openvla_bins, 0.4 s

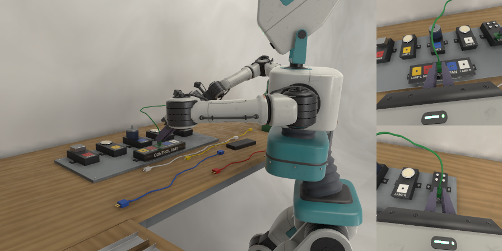R -13 -14 1633, -54 56 63, 67 -17 73, 15. L -112 52 1366, -54 55 64, 67 -17 72, 15. Base. Camera 474, 3 -97 -25

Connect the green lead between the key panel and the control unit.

130 142 130 126 128 126 0 130 142 129 126 129 125 0 128 128 128
